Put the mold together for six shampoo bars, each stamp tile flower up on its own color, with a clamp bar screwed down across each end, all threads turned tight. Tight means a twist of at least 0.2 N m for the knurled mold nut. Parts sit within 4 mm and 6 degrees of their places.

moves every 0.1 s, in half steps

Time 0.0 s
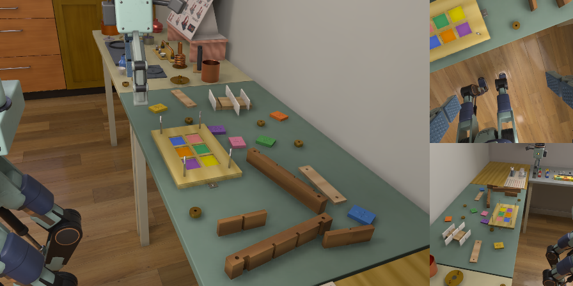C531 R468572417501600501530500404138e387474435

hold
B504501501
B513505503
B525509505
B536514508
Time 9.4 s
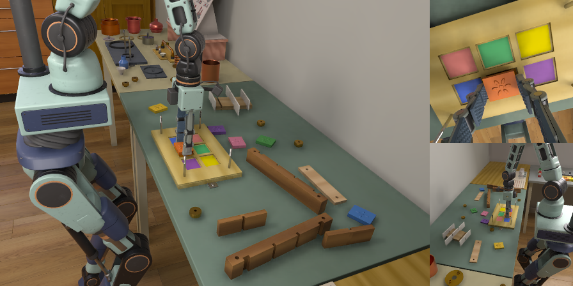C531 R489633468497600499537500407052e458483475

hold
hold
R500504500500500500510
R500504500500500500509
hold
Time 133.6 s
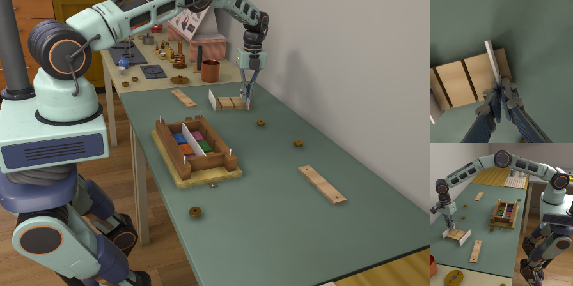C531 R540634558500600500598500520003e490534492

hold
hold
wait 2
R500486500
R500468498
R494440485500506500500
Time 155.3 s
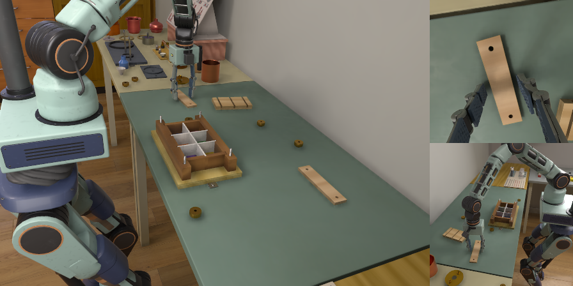C531 R480637566499600500587501550056e471513497

R500510500e504506502
R500504500
hold
hold
R500500500500500500460
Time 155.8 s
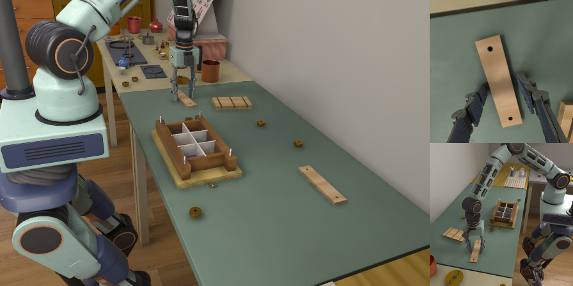C531 R480638566500600500587500550056e472514497

R500500500500500500460
R500500500500500500460
R500500500500500500460
R500500500500500500490
R500500500500500500490
R498500500500500500490
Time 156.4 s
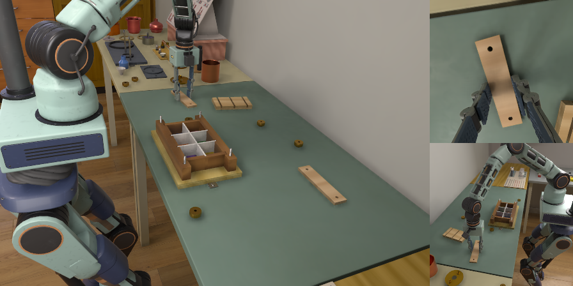C531 R480638566500600500587500550037e472514497

hold
hold
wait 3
R501486490500508500500
R503468474500518500500
R505438440500542500500
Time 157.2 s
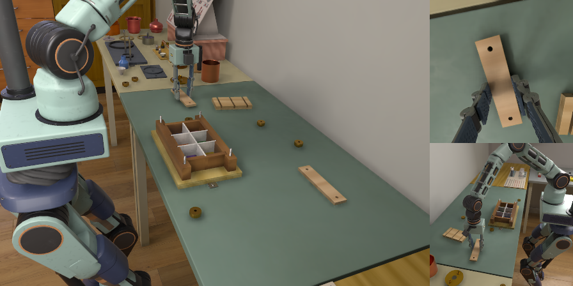C531 R480636565500600500589500546037e471510495

R507414406500566500500
R506404380500580500500
R508414368498590502500
R508446366496592502500
R508476366496594502500
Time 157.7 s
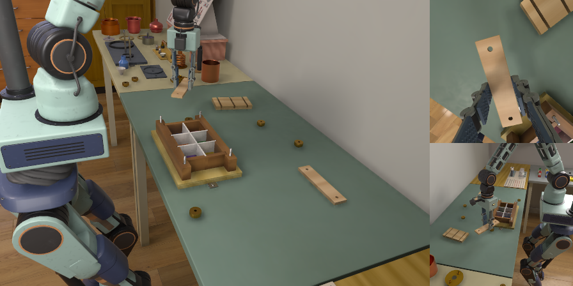C531 R482614533500600501596500472037e458485471

R508494364498594502500
R505498370498590502500
R506502384498582502500
R506504400498570500500
R503508438498542500500
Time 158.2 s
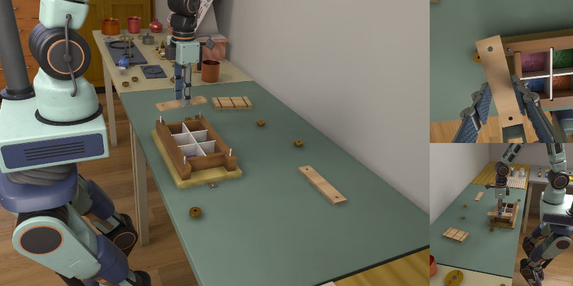C531 R484613500500600501546501411037e446477456

R501510472498520500500
R501508492
hold
R500500500500500500500
hold
R500500500
hold
R500502500
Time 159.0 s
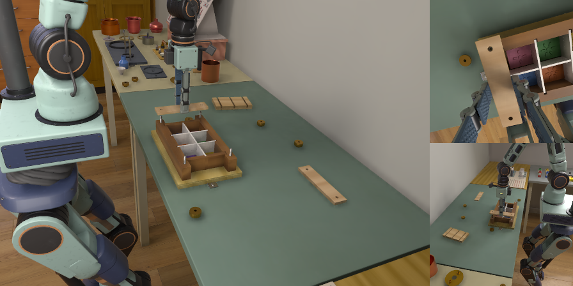C531 R484615496500600501538500407037e446477456

R498504502
R498508502
R498514500
R500516500
R500514500
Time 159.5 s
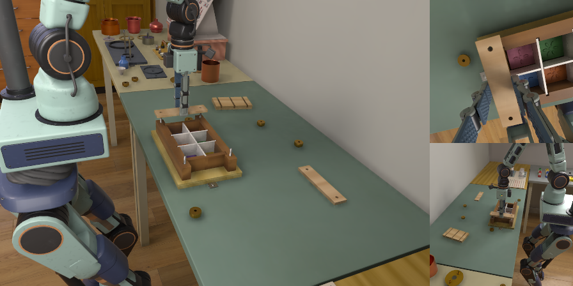C531 R484618496500600500538500408037e448478457

R500510500
hold
hold
R500500500
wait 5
R500500502
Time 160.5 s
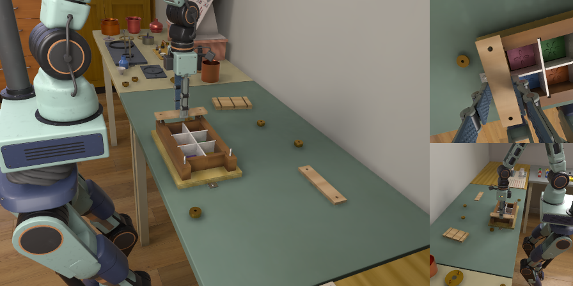C531 R484619496500600501538500408037e449478458

hold
hold
hold
R500504500
R500510500
R498518500
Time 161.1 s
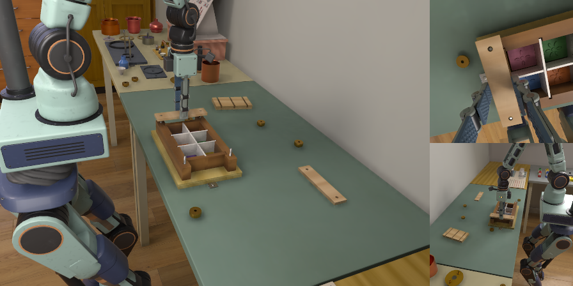C531 R484620496500600501538500408037e450478459

R498522500
R500518500
R500510500
R500504500
hold
R500502500
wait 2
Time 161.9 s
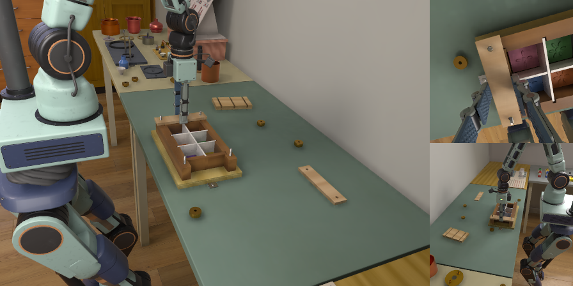C531 R484624497500600501538501408037e453480461

R500502500500500500513
hold
hold
hold
hold
hold
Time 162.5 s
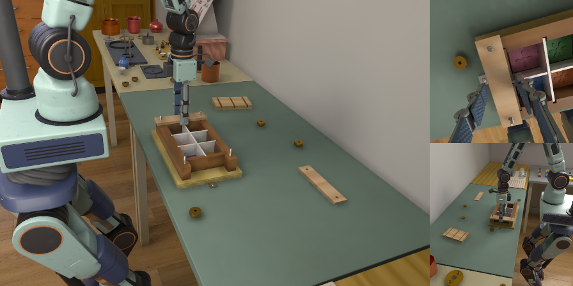C531 R484624497500600501538501408050e453480461

R500486500
R504470496500502500500
R522454486500510500500
R545448475500520500506
R575464459500534500500
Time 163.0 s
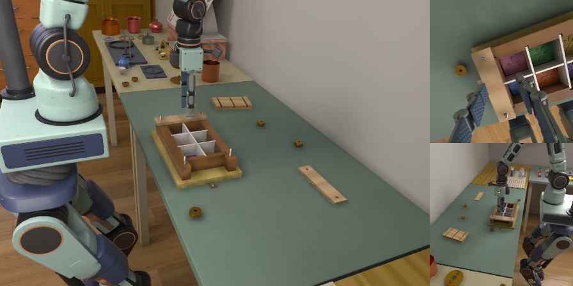C531 R491614493500600501528501404055e448477456

R599486445500544500500
R612500437498550502500
R614502435498552500500
R617502433498552498500
R612500435500550498500
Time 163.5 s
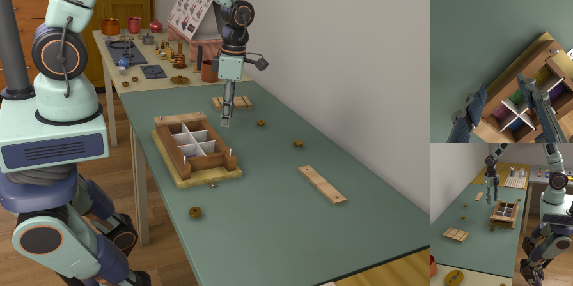C531 R518613477500600500485500401056e461482454

R615500433500552498500
R612500435498552498500
R612502437498552500500
R616502435498552498500
R614510435498550498500
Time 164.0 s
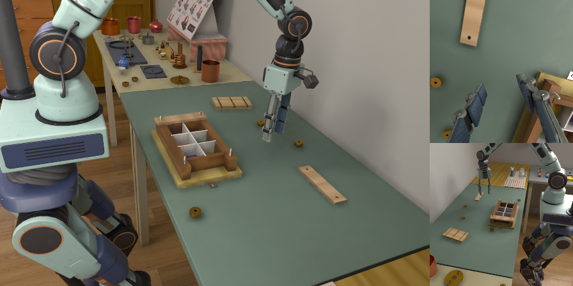C531 R553614457499600500436500423056e479493453

R617522433500552498500
R614546435500552498500
R610564439498550498500
R588564452498540496500
R565552463500528496500
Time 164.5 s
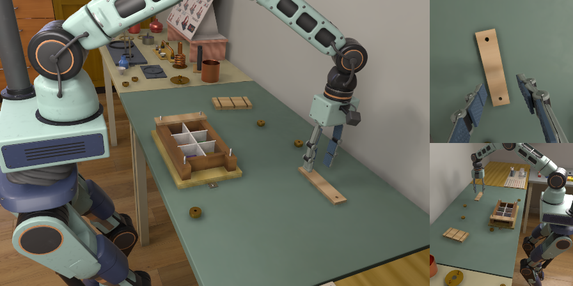C531 R580627442499600500410499457056e501518449

R534528482500514496500
R513510493
R504500502
R502498502500500498500
hold
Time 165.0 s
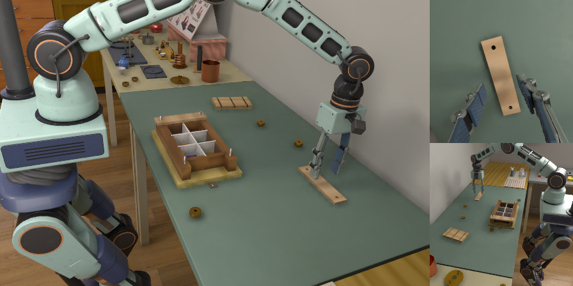C531 R584629440500600500408500461056e504523447

hold
R498506500
R496514500
R496526500
R498534500
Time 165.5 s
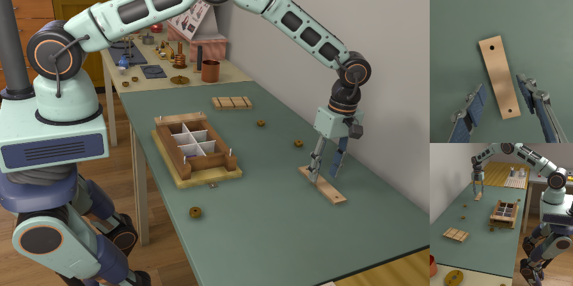C531 R583633440500600501408500461056e504524447

R498534498
R498524500
R500512500
hold
hold
R500500500500500500460
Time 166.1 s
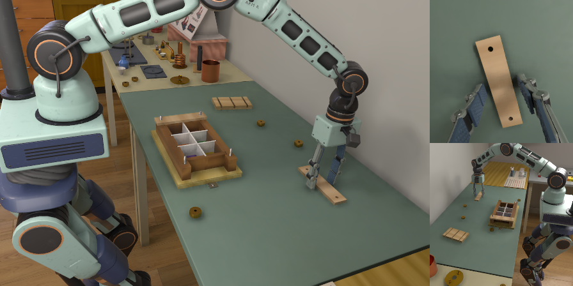C531 R583638440500600501408501461056e505527447

R500500500500500500460
R500500500500500500460
R500500500500500500460
R500500500500500500462
hold
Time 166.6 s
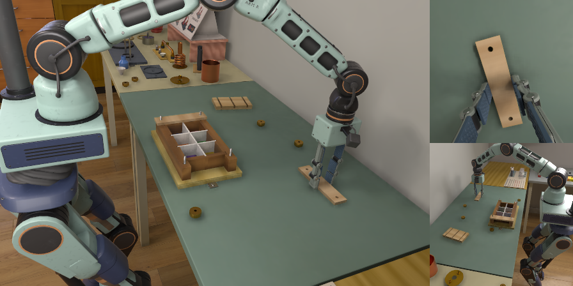C531 R583638440500600501408501461037e505527447

hold
hold
R490486501500494500500
R474468501500486500500
R439436503500466500500
R405412505500446502500e427380487
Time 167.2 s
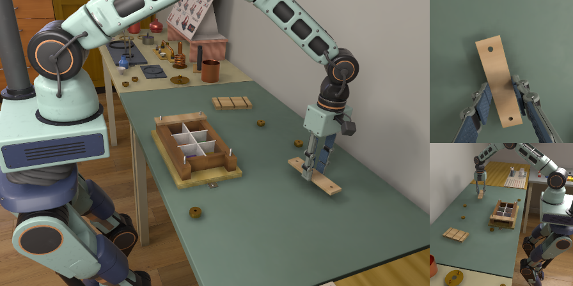C531 R574628440501600500417501444037e500516447

R382404506500432502500
R368414507500424504500
R367446504500422504500
R369478505500424504500
R366494506500422504500
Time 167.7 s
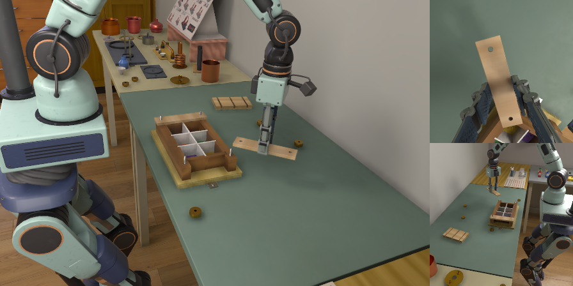C531 R538613442501600500473500404037e473487442

R369498505502422504500
R371498505502424504500
R376500506500430502500
R407506505500446502500
R439512503500464502500
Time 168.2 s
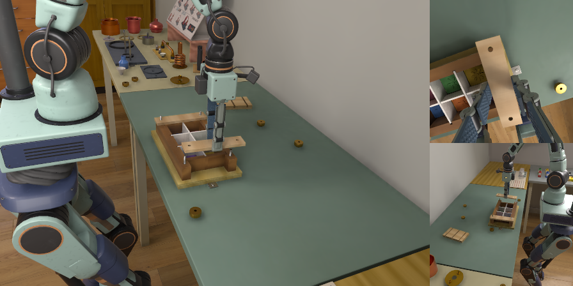C531 R508614443501600500534500406037e452477439

R474510501500484504500
R492506499
R500502500500500500500
hold
hold
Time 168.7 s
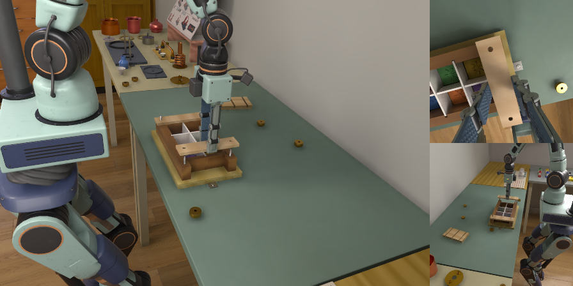C531 R506615443500600500538500407037e451476438

hold
R502502498
R504504496
R504512496
R502516498
R500516500
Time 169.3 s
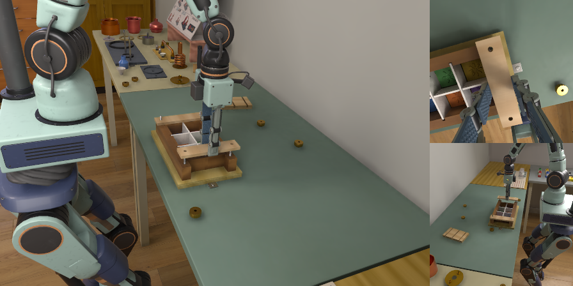C531 R507617442500600500538500407037e454477438

R500512500500498500500
R500508500
hold
hold
hold
R500504500
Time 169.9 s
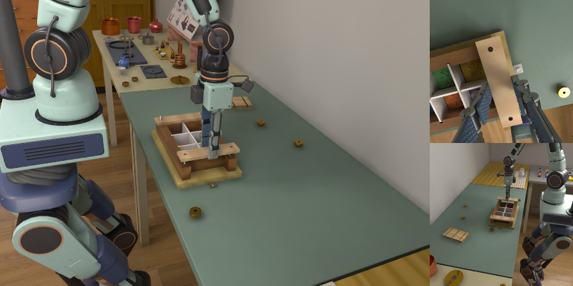C531 R507619442500600500539500408037e456478438

R500510500
R500518500
R500522500
R498518502
R500510502
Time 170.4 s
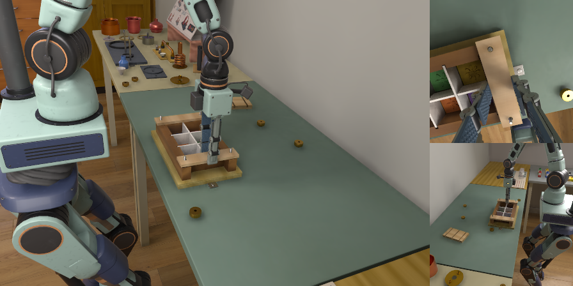C531 R507623442500600500539500408037e459480438

R500506500
hold
hold
R500502500502502502513
hold
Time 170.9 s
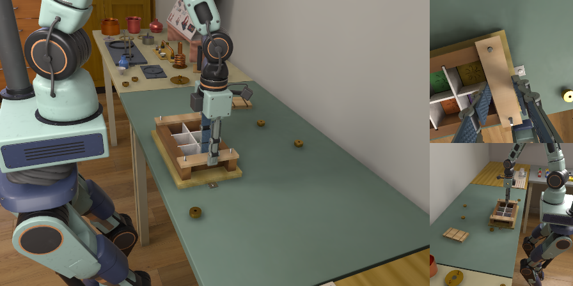C531 R507624443500600501538501407044e460480438

R500502500500500500500
hold
hold
hold
R500484500
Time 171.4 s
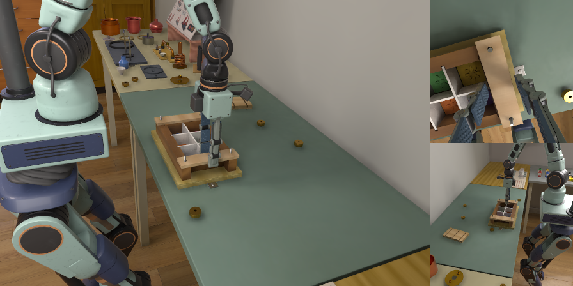C531 R507624443500600500538500408050e460480438

R502468500
R513454508500498500500
R532448520500496500493
R562466540500494500500
R590488557500492500500
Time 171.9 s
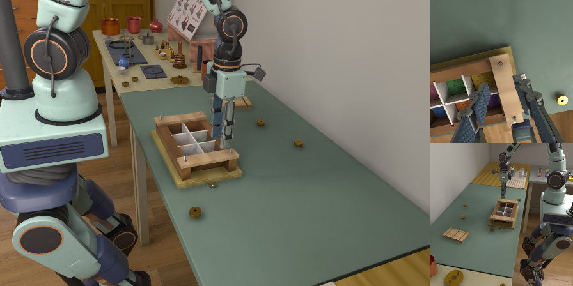C531 R516613449500600501541500409043e456478439

R607502569500490502500
R610502573500488500500
R610502571500488498500
R614502572500488498500
R612504572500488498500
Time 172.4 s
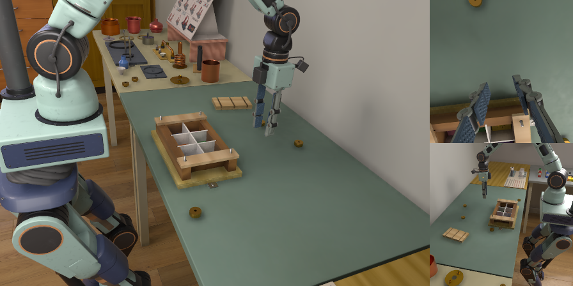C531 R547614469499600500551501414043e477491447

R610510571500488498500
R608528571500488498500
R608548571502490498500
R596560560502492496500
R577558549500492496500
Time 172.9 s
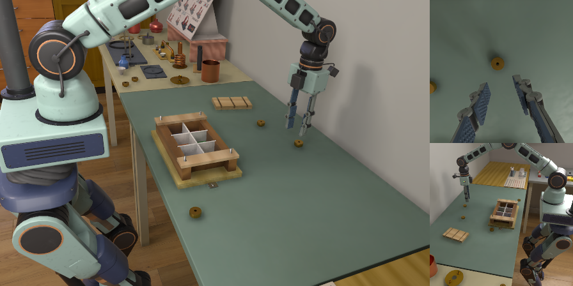C531 R574624487499600500559501419043e498516457

R547538530500494496500
R519516512
R506502501
hold
hold
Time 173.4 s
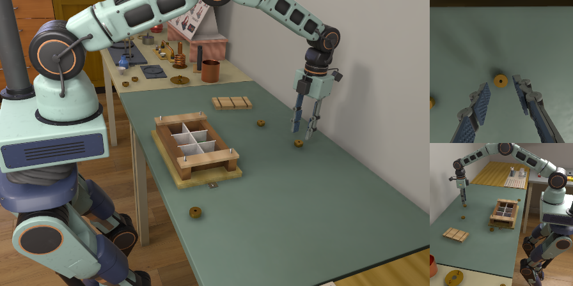C531 R578628489500600500561500421043e502525460

hold
R500506500
R498512502
R498526502
R498536500
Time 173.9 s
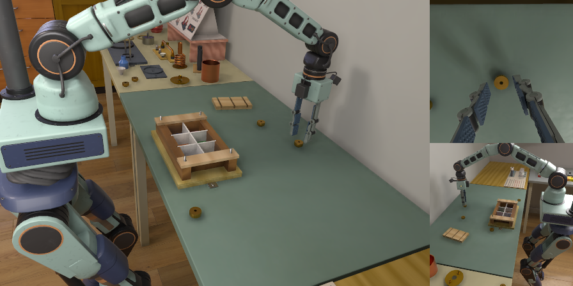C531 R578632490500600500561500420043e503526460

R498536500
R500528500
R500516500
hold
hold
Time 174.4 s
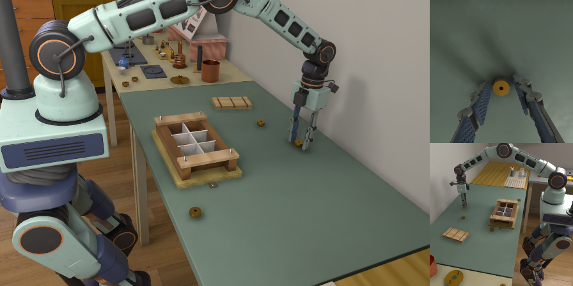C531 R578637489500600500561500420043e504529461

R500500500500500500460
R500500500500500500460
R500500500500500500460
R500500500500500500463
hold
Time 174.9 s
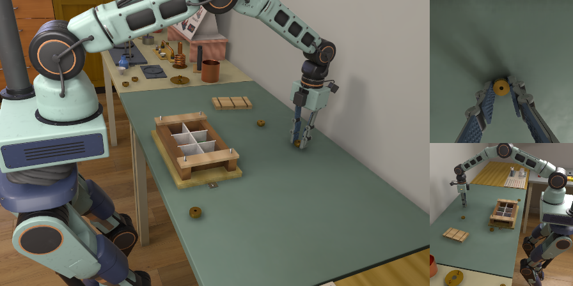C531 R578637489500600500561500420026e504529461

hold
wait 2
R495488495500492500500
R483470488500480500500
R461436471500452500500
R437410454500426502500
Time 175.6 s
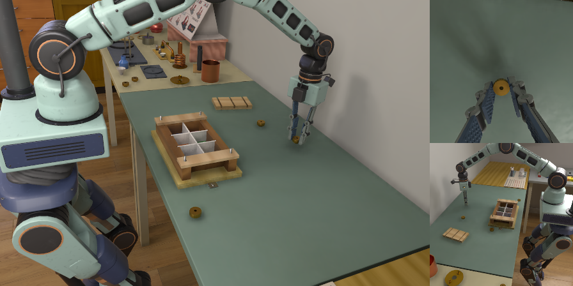C531 R574630486501600500575500434026e500520457

R422402444500408502500
R415408440500398502500
R411436437500394504500
R413468437500394504500
R413490437500396504500e448456431
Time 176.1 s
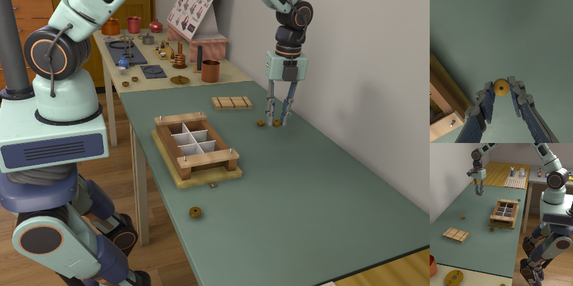C531 R551610470501600500598499521026e482494438

R413498435500394502500
R413500437500394502500
R415500440500396502500
R424498445500406502500
R433498452500420502500
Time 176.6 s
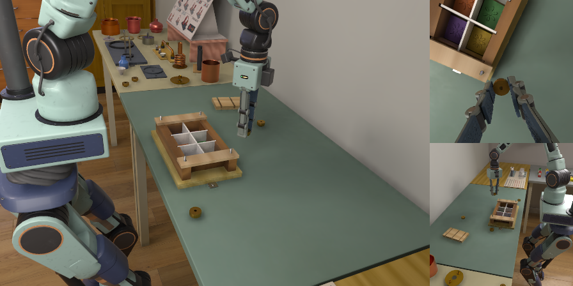C531 R528610453501600500538499593026e466484423

R455500469500448502500
R480500485500474502500
hold
R500500498500498502500
hold
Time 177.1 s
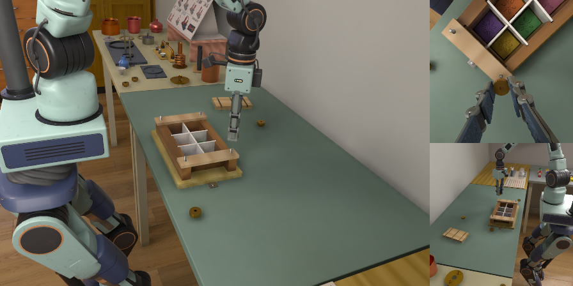C531 R522610449500600500513500599026e461483421

hold
R500504500
R498510500
R496520500
R498528500500496498500
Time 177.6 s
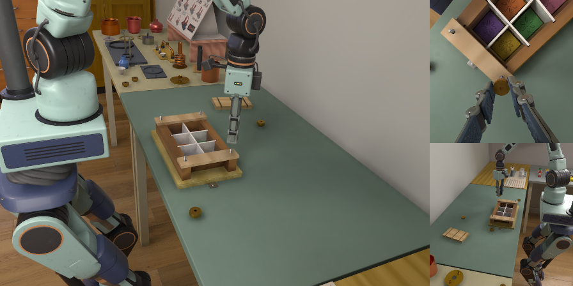C531 R521612448500600500513500599026e463483420

R500528500500476498500
R500522500500456500500
R500514500500444500500
R500508502500440500500e510514469
R498504500500454500500e506514466
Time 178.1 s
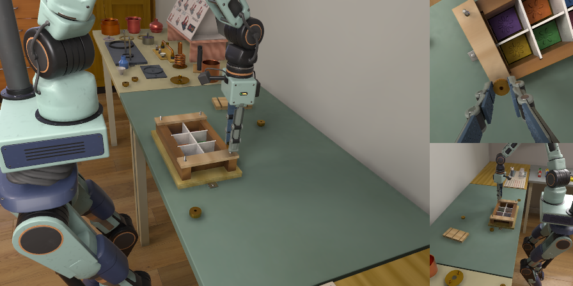C531 R521618448500600500473500596026e467487415

R500502500502474500500
hold
R500500500500498500500
R500500500
hold
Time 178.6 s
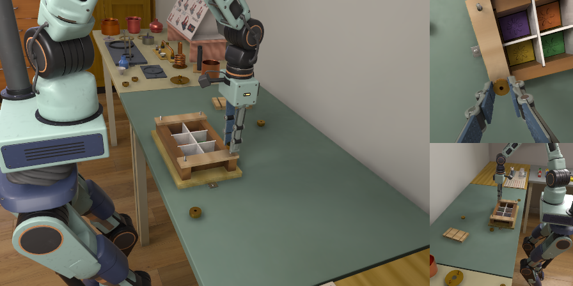C531 R521618448500600501462499592026e468488412

hold
Re501504490
R500502500
R500506500e506510485
R500510500e508512483
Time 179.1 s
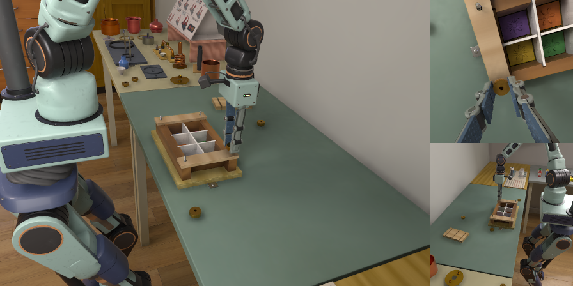C531 R521619448500600500462500593026e468490410

R500508500
R500504500500502500500
R500502500500522500500
R500502500500548500500
R500502500500576500500
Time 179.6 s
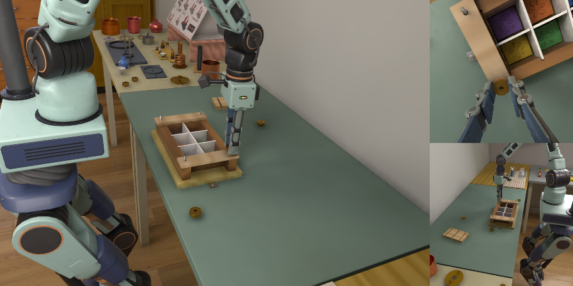C531 R521620448500600501486499599024e469490411

R498502500500598500500
R498502500498608500500
R498502500498610500500
R498502500498610500500
R498502498498610502500
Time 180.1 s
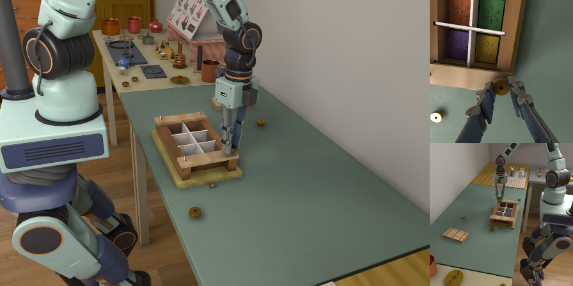C531 R521620448501600500577499564024e467485422

R498502498500610502500
R498502498500610500500
R498502498498612502500
R498502498498610502500
R498502498498610502500
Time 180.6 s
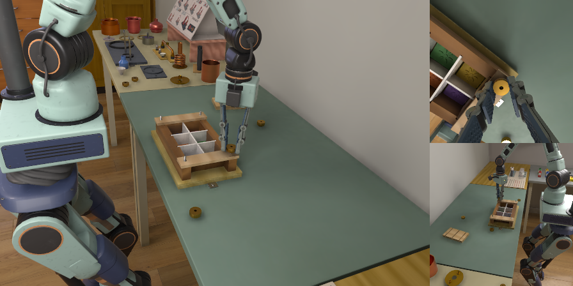C531 R521620448501600500594499467024e466483431

R498502498500610502500
R496502498498612500500
R496502498498608502500
R496502498500610502500
R496502498500612502500
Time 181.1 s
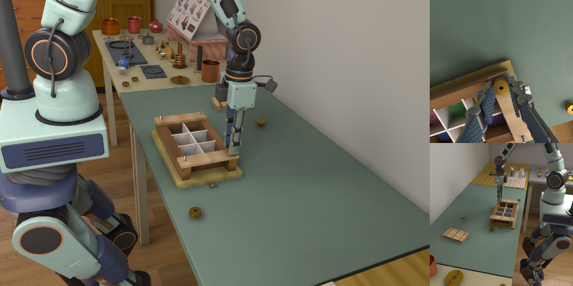C531 R521620448500600500518500402024e465483439

R496502498498612502500
R496502498498610502500
R496502498500608500500
R498502498498610500500
R498502498498610502500
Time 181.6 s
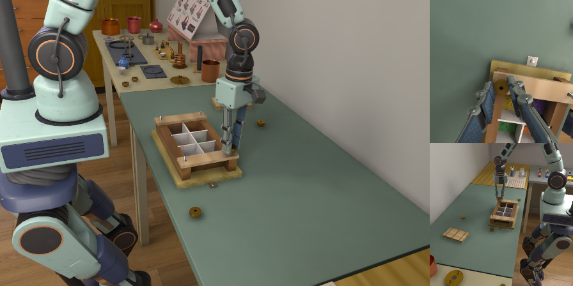C531 R521620449500600500425500434024e465483446

R498502498500610502500
R498502498500608502500
R498502498498612502500
R498502498498610502500
R498502498498610500500
